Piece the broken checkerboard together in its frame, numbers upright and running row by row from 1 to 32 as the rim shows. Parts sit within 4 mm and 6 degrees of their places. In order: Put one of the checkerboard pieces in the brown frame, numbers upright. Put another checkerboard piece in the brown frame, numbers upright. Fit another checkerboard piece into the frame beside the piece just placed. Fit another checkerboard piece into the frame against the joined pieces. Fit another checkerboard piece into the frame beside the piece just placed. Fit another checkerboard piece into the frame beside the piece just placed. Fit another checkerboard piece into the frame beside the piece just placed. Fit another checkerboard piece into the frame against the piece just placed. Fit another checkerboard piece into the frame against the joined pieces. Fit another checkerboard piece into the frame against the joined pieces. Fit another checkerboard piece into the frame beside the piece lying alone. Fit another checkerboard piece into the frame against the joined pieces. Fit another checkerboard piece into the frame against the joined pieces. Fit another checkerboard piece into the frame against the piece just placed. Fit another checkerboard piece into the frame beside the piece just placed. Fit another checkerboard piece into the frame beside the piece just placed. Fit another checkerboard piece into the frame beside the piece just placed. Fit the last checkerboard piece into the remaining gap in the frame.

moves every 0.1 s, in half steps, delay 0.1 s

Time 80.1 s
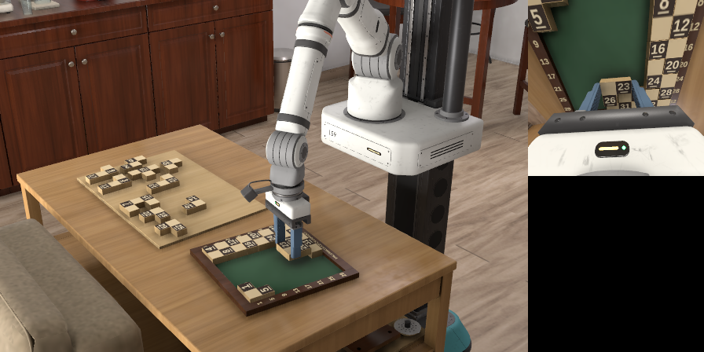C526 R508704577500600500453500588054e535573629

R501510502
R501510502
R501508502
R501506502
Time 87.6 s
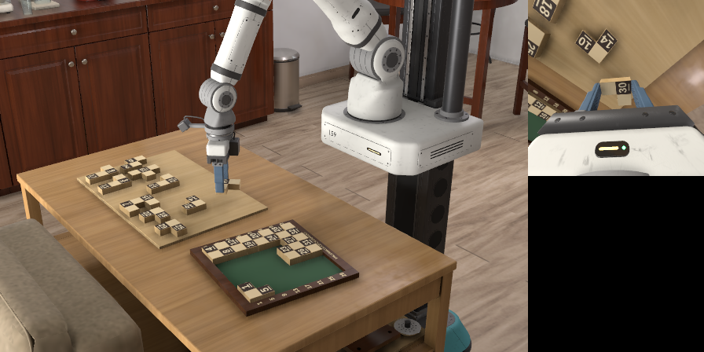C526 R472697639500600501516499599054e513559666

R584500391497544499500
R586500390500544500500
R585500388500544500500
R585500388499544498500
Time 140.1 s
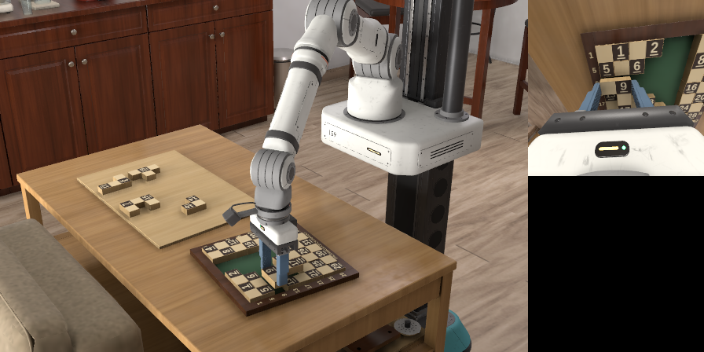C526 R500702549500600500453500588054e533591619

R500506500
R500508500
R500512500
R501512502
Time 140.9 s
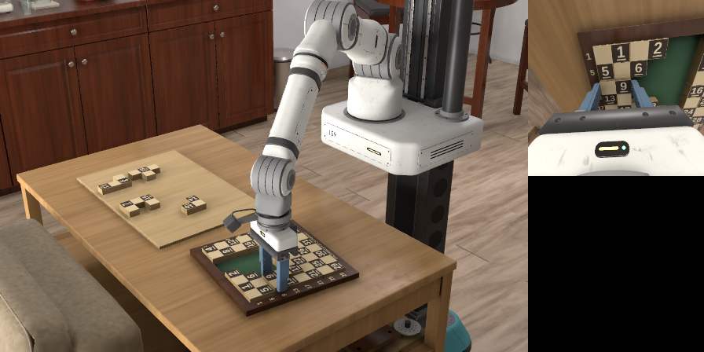C526 R500706550500600500453500588054e532593618

R500506500
hold
hold
R500500500500500500510
R500500500500500500507
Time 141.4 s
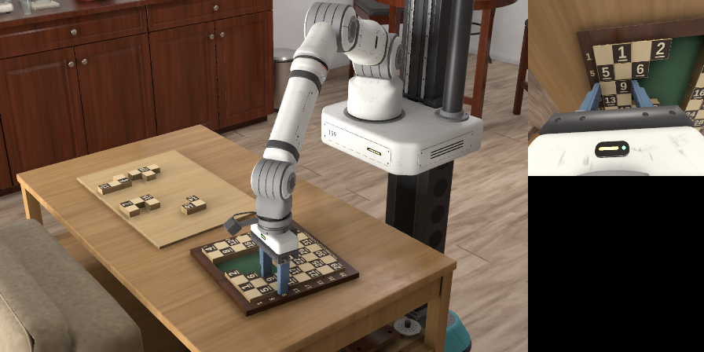C526 R500707549500600500452500588054e532594617

hold
hold
R500498500
R500492500
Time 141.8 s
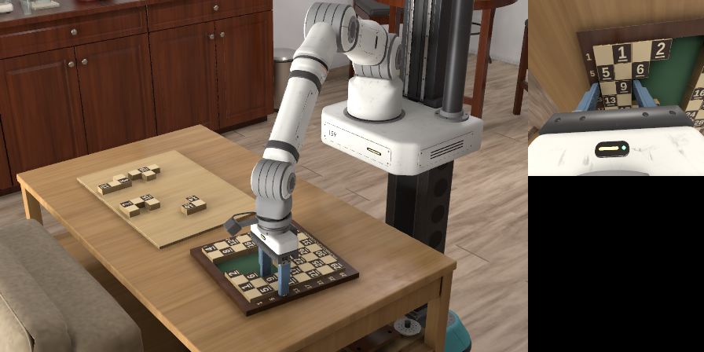C526 R500707549500600500452500588061e532594617

R500486500
R501478502
R498472504
R493468512
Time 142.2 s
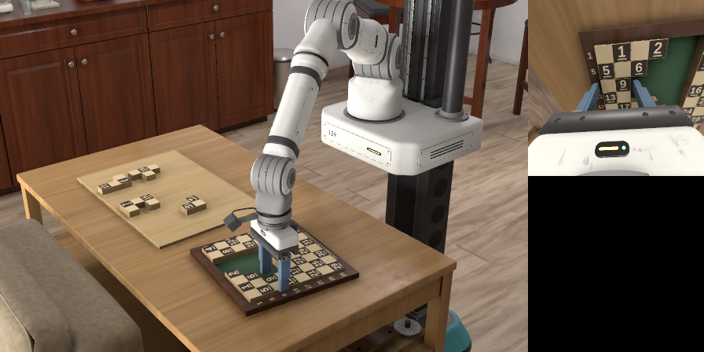C526 R500704549500600500452500588061e533593618

R482472528500498500474
R467476552
R453484578500498500500
R444492594500496500500
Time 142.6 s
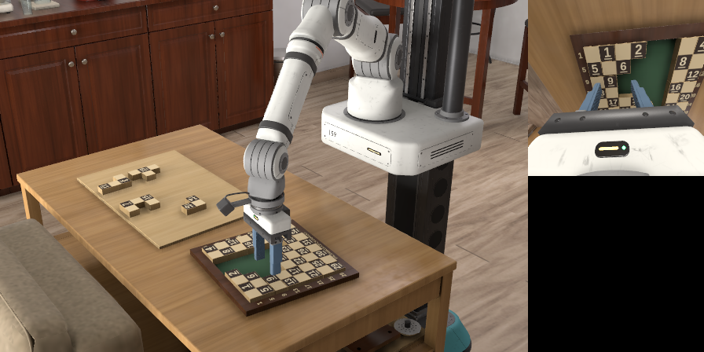C526 R495699557499600500452500587049e531586622

R438496602500494500500
R434498605
R435498606500496500500
R437500605500496500500
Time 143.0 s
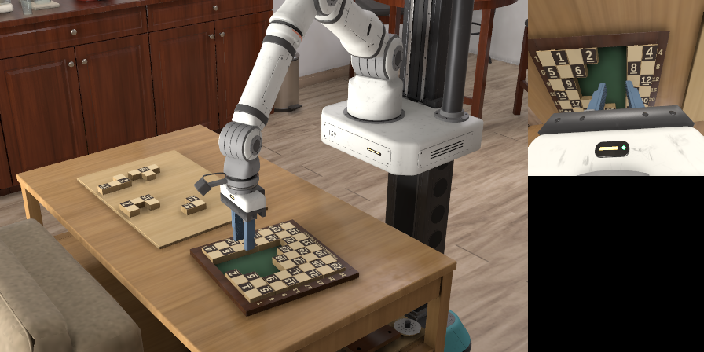C526 R483698577500600499449500586035e524578632

R437500605502494499500
R435500606
R435500606501496502500
R437500605501496502500
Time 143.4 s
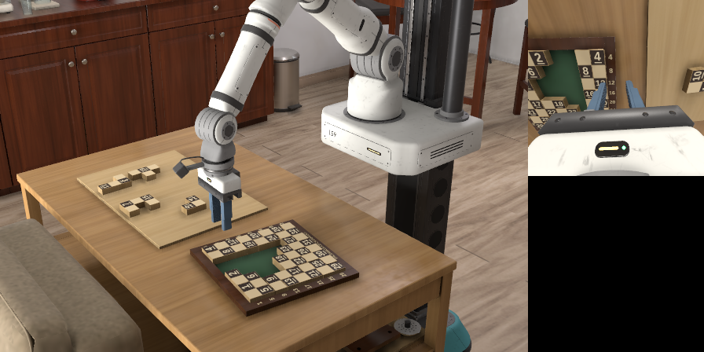C526 R470698599500600500446501584035e516573643

R437502605500494500500
R434506605500494500500
R440512598
R448514589503496501500
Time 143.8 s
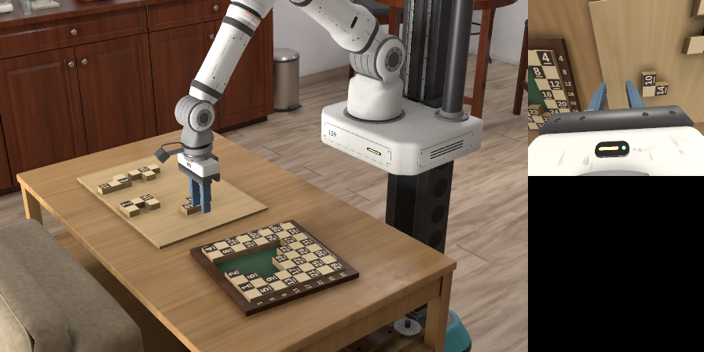C526 R457699620500600499443501582035e509571654

R460512567
R473508543
R487504520
hold
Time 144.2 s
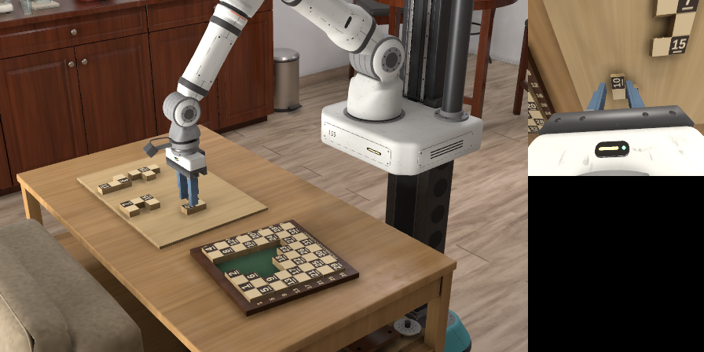C526 R450702632500600500442500581035e503572661

hold
hold
R500510500
R500518500
R500524500
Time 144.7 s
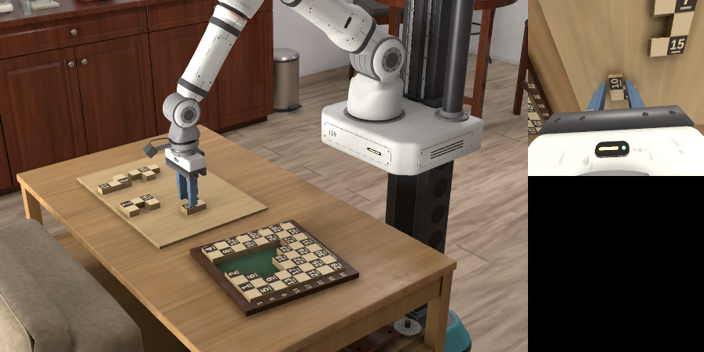C526 R450703632500600500442500581035e502573661

R500520500
R500514500
R500506500500500500482
hold
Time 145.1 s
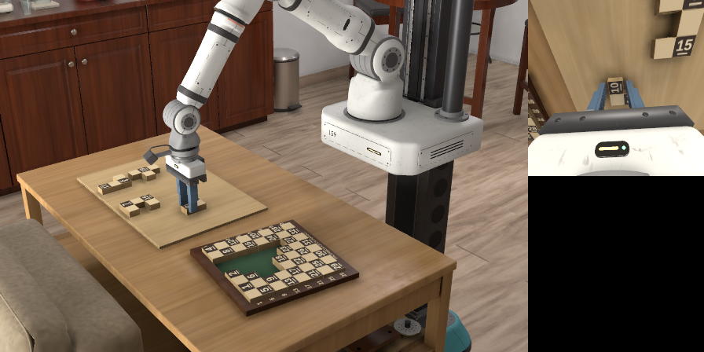C526 R450707632500600500442500581035e501575661

hold
hold
hold
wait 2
R500494500
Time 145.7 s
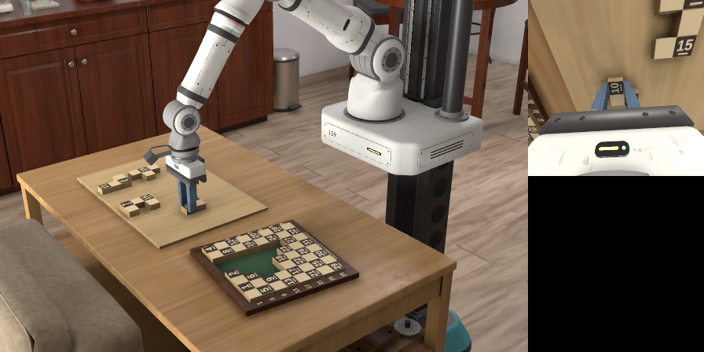C526 R450707632500600500442500581026e500575660

R500486500
R500474500
R502466499
R506464494500506500500
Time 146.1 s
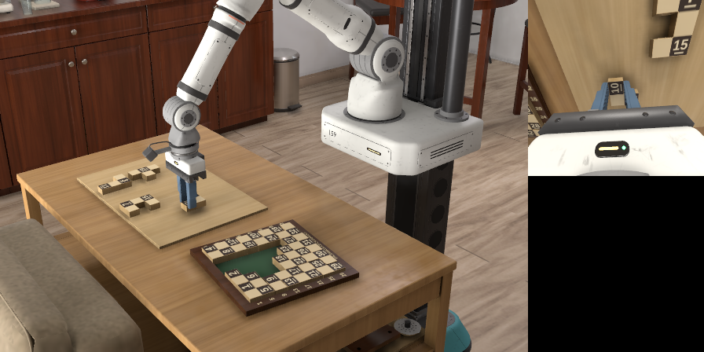C526 R450703632500600500442500581026e501574661

R512470482500514500500
R527476457500532500500
R544484428500550500500
R560490404500566500500
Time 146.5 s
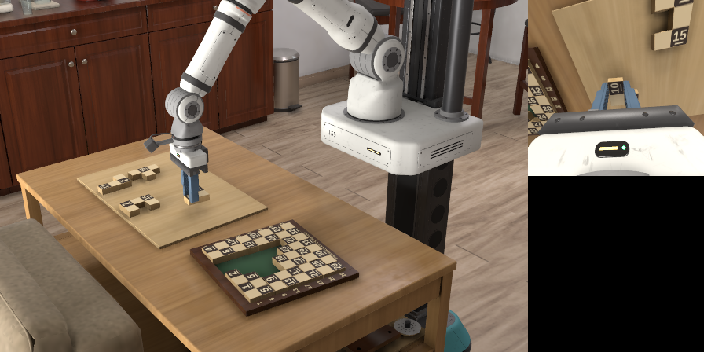C526 R453698627500600500455500589026e505570660

R568494392500578500500
R570498388500584500500
R572500387499584498500
R572502387499584498500
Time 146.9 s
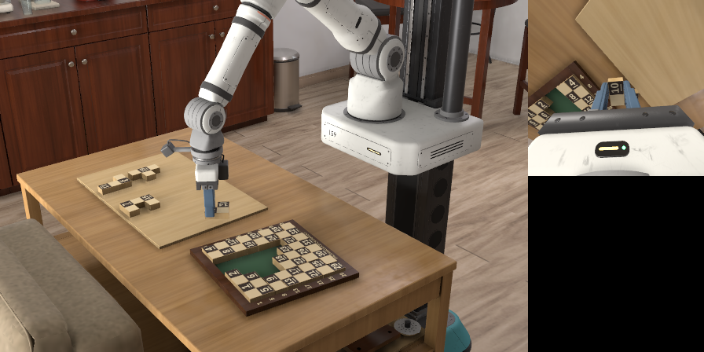C526 R467697605500600501507499600026e513570649

R574502386498584501500
R573508384498584501500
R570514388498582501500
R562518398500576500500
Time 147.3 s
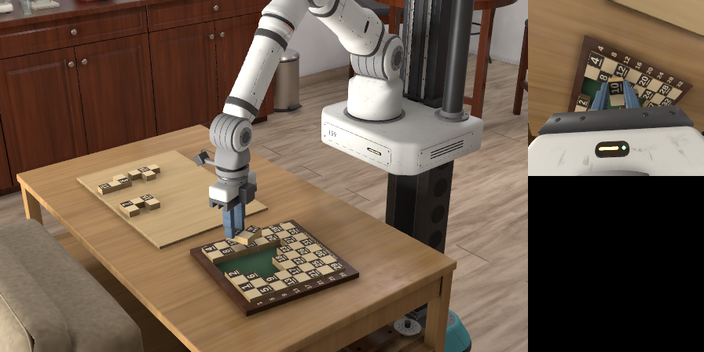C526 R481698581500600500561500580026e521575637

R554520415500564500500
R539516442499544498500
R522512467497526499500
R506504487
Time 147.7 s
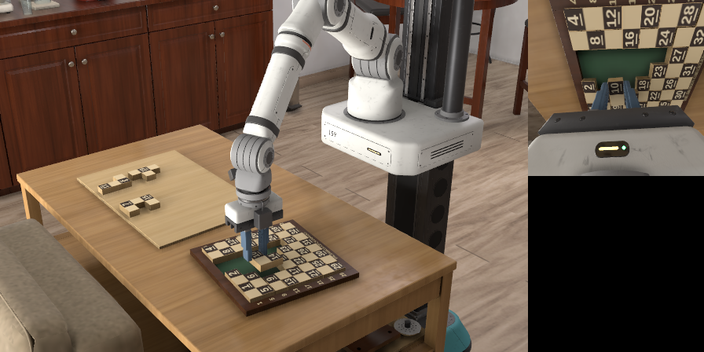C526 R491702566500600501586500550026e527582627

R502502496500504500500
hold
R501500502500500500500
hold
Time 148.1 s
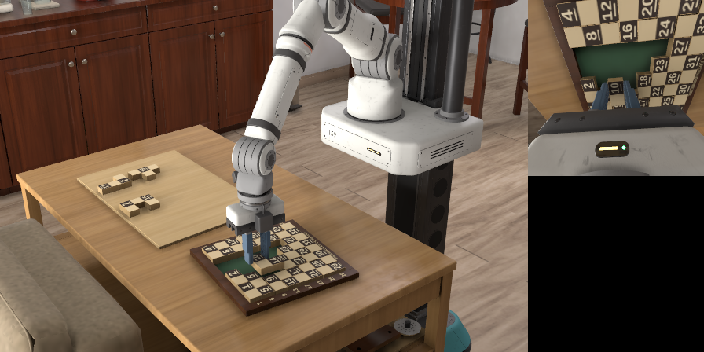C526 R491702565500600500588500547026e527583626

hold
R500500500
R498502501
R498504501
R500506500
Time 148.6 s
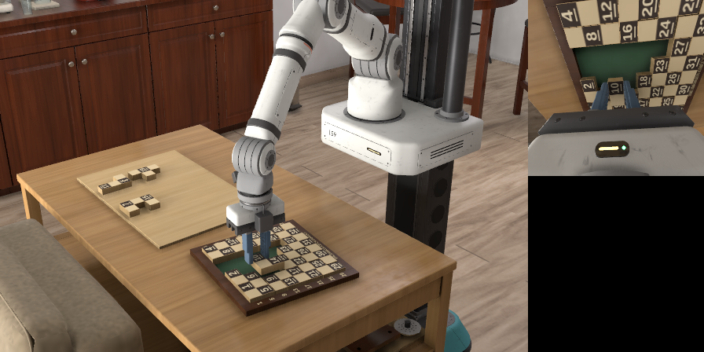C526 R491702565500600500588500548026e527583626

R500510500
R500512500
R500512500
R502510499
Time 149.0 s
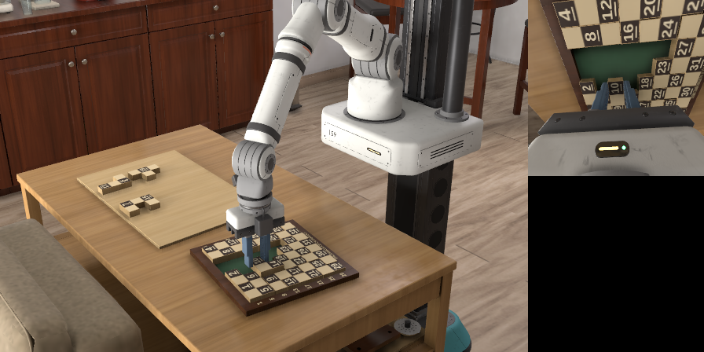C526 R491704565500600500588500548026e527585625

R502510499
R502510499
R502508499
R502506499
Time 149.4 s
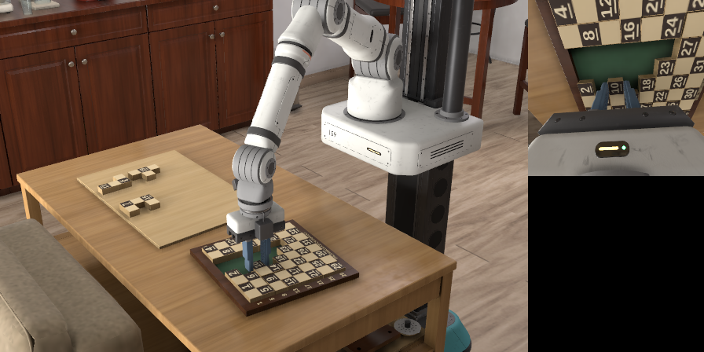C526 R491707565500600500588500548026e527586625

hold
R500502500500500500510
R501502502500500500507
hold
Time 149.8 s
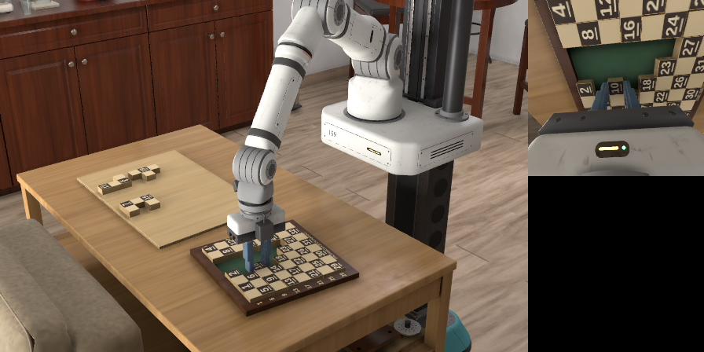C526 R491707565500600500588500548029e527587624

hold
R500498500
R500494500
R500488500
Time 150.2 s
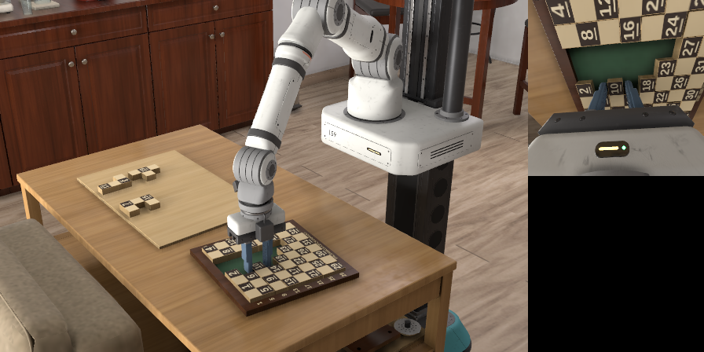C526 R491707565500600500588500548033e527587624

R500480500
R498474501
R493470507
R485468517500498500540
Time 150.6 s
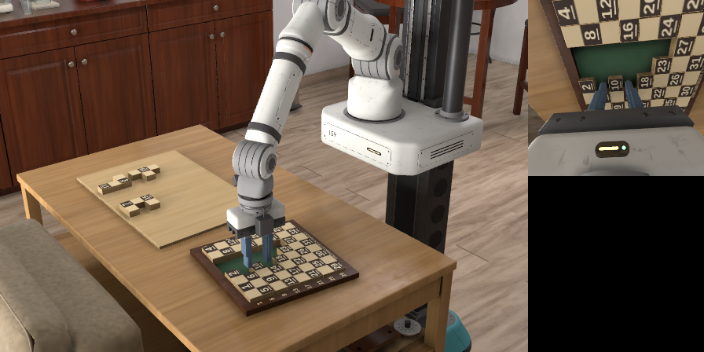C526 R491703565500600500588500548033e527585625

R465474537500498500540
R443480559500498500540
R421488580500496500540
R408494590500496500540
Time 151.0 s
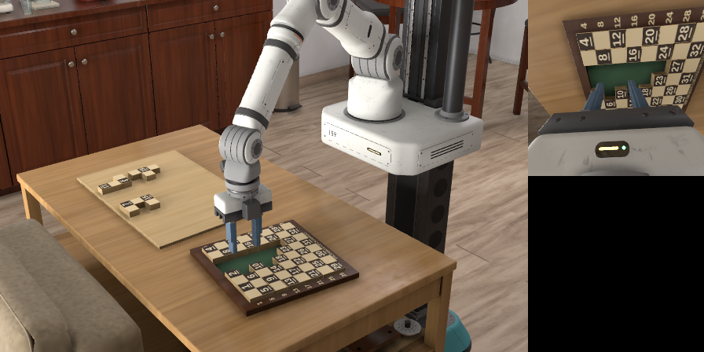C526 R483699574500600500587500549049e524580630

R404498595500496500538
R405500597500496500500
R405498597501494502500
R405498597
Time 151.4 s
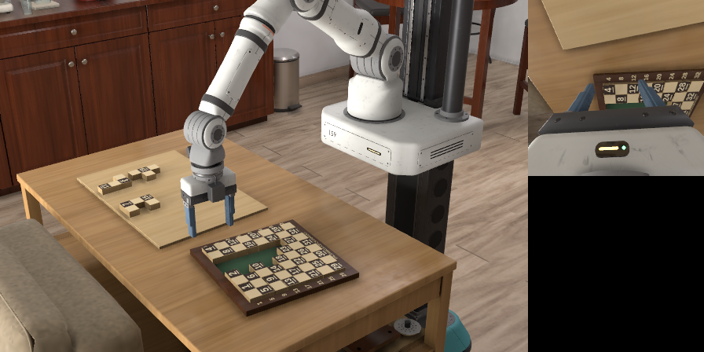C526 R464698593500600499586500552085e514577641

R404498595501496502500
R405500597500496500500
R405502597500496500500
R405502597500496500500
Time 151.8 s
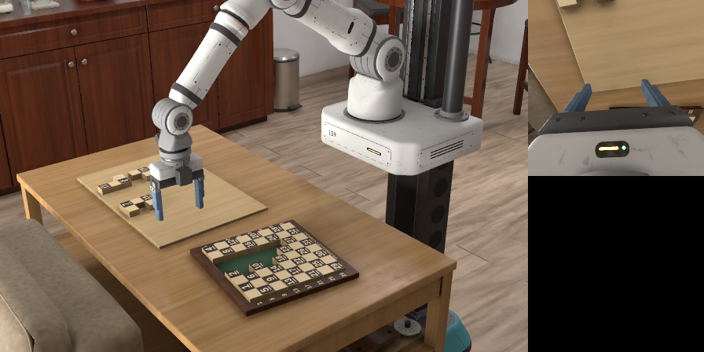C526 R445698613500600499584500554092e504578651

R406506594500494500500
R408508593
R415512586503496501500
R428512573501496502500
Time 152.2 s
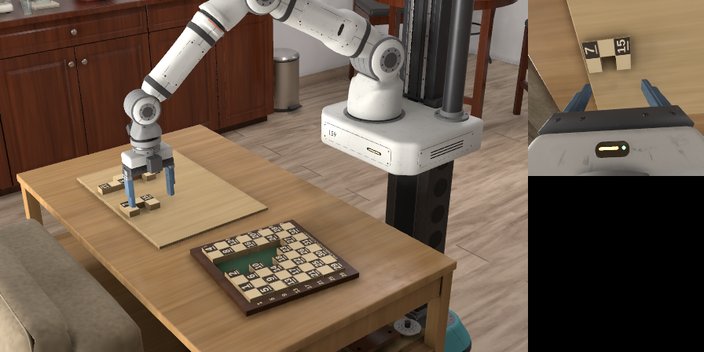C526 R426699632500600499582500557092e494583662

R452512550
R474508529
R490502511
hold
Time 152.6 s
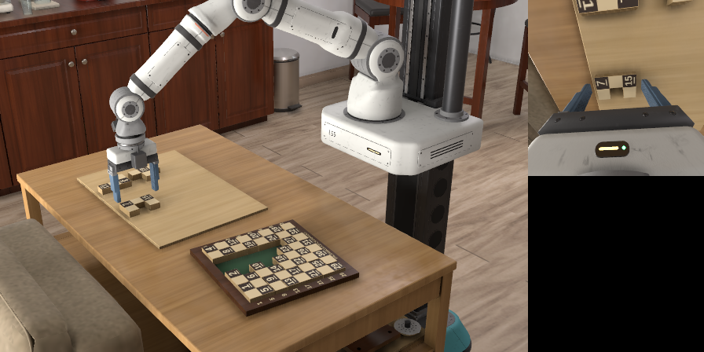C526 R417701641500600500581500558092e488588668

R500500500
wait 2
R500510500
R500520500
R500524500
